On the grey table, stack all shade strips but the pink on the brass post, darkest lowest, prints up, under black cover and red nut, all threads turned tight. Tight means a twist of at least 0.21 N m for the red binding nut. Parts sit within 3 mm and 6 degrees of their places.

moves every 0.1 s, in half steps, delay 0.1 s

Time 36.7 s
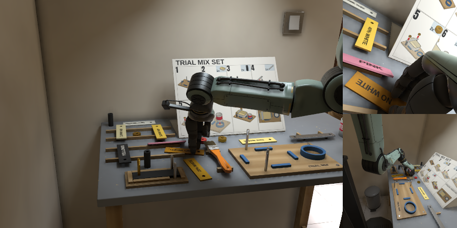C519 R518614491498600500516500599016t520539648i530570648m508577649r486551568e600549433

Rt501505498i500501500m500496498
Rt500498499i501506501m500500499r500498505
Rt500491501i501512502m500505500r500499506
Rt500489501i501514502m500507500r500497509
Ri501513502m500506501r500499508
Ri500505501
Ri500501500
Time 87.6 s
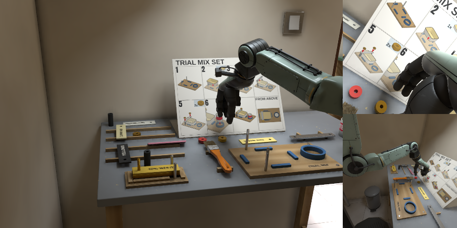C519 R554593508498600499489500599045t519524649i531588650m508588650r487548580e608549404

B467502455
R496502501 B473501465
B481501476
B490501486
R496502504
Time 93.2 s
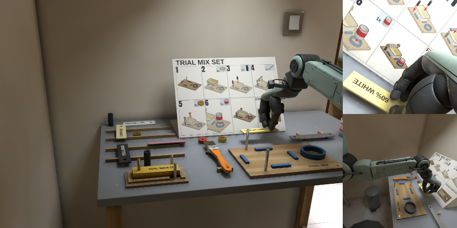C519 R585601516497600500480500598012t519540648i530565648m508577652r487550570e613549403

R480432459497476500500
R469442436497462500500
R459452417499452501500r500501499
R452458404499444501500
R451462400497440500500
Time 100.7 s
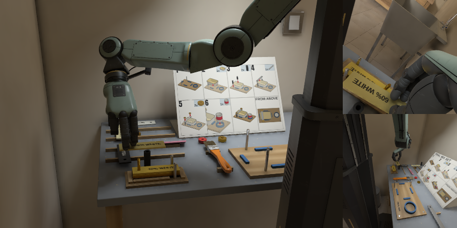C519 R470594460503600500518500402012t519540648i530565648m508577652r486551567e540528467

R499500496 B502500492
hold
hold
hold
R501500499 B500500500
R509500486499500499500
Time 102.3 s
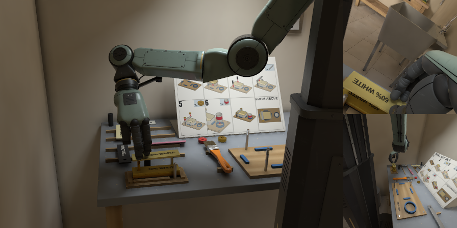C519 R479597448509600496517494402012t519540648i530565648m508577652r486551567e548534462

R500504500
R500502500
hold
hold
R500506500
R500512500
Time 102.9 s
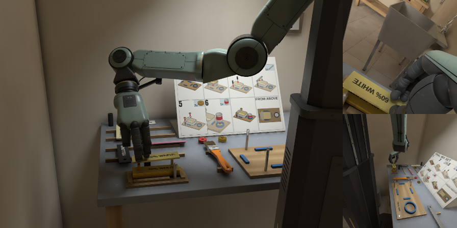C519 R479598448509600496517494402012t519540648i530565648m508577652r486551567e548534462

R500518500
R500524500
R503526500
R503524500
R500516500
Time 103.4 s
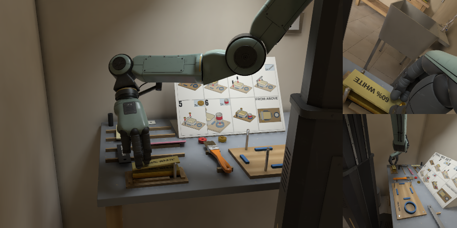C519 R479604448509600496517494402012t519540648i530565648m508577652r486551567e547533462

R500508500
hold
R500502500
hold
hold
Rt501508498i500502501m500492497r500500501
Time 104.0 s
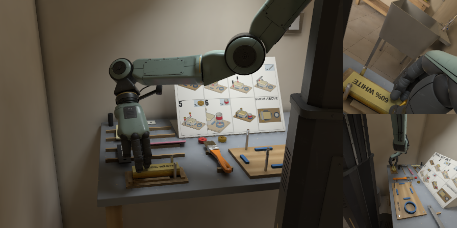C519 R479606448508600496517494402012t519540648i530565648m508577652r486551567e546533463

Rt501499500i501510502m500500498r500498505
Rt500488500i501517501m500508498r500497509
Rt500485501i500517501m500511499r500500508
Rt500484500i500513500m500510500r500499507
Rt500492500
Rt500498500
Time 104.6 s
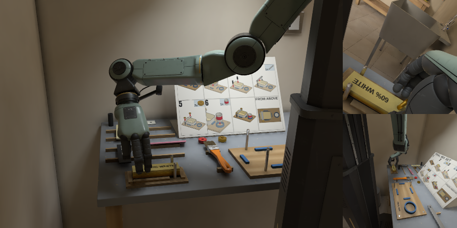C519 R479606448509600496517494402043t519524649i531586650m508587650r487549578e546533463

Rr500500501
R500498500
hold
R500490500
R500478500
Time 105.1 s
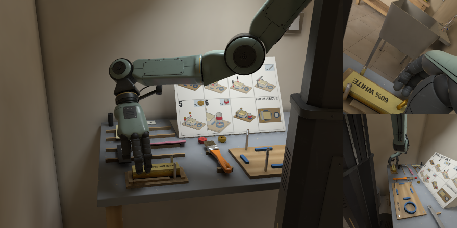C519 R479605448509600496517494402045t519524649i531588650m508588650r487549580e546533462

R499464504500502500500
R498452513500506500500
R492450530501516501500
R483458555501528501500
R474472580500540500500
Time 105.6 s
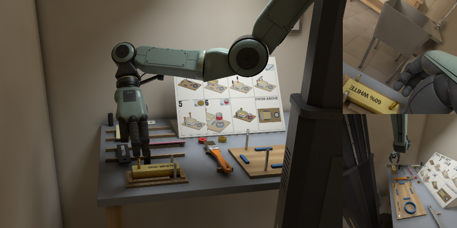C519 R477593455507600496505495400045t519524649i531588650m508588650r487549580e549535465

R467488601501552501500
R464498612503558500500
R464500618503560500500
R462500617504560501500
R462502617504560501500
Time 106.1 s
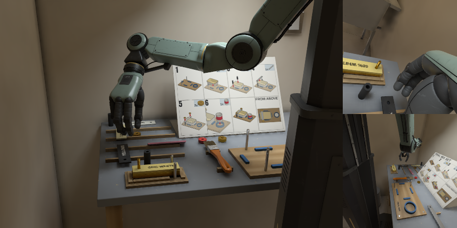C519 R467592485504600494452497412045t519524649i531588650m508588650r487549580e551532478

R461502618504560501500
R461502618507560502500
R462502617507560502500
R461502618506562500500
R465502611506558500500
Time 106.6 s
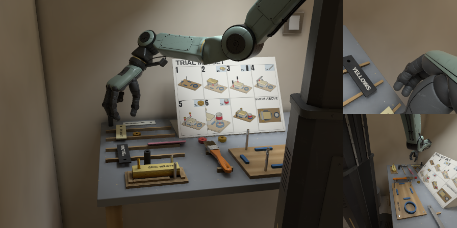C519 R458593514502600495415499447045t519524649i531588650m508588650r487549580e550529487

R468500597506550500500
R473500576504540501500
R482500551504526501500
R491502525503514500500
R496500510
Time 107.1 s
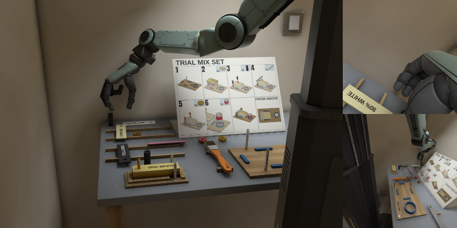C519 R451593536501600496402500482045t519524649i531588650m508588650r487549580e546522495

hold
hold
hold
R502520487501500501500
R503544477
R505560476
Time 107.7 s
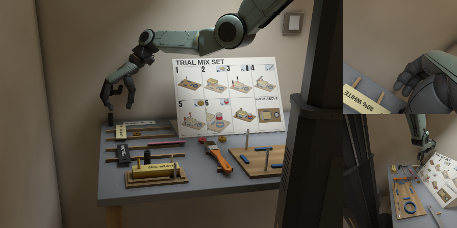C519 R451594535501600497401500483045t519524649i531588650m508588650r487549580e546522494

R502562484503502500500
R502554493
R501538499
R501522501
R501512501
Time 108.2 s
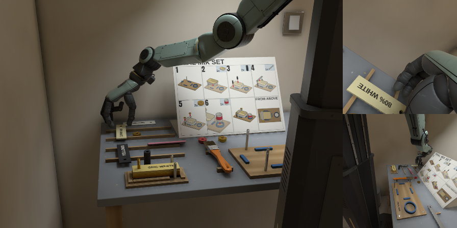C519 R452610532501600498401501484045t519524649i531588650m508588650r487549580e544520494

R500502500
hold
hold
hold
Rt500504500i500498500m500496500
Rt500506500i500496500m500495500
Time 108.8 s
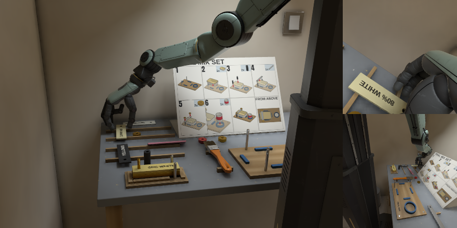C519 R452611532501600498401501484045t519524649i531588650m508588650r487549580e543520494

Rm500495500
Rt500505500i500496500m500495500
Rt500504500i500496500m500495500
Rt500504500i500496500m500495500
Rt500504500i500496500m500495500
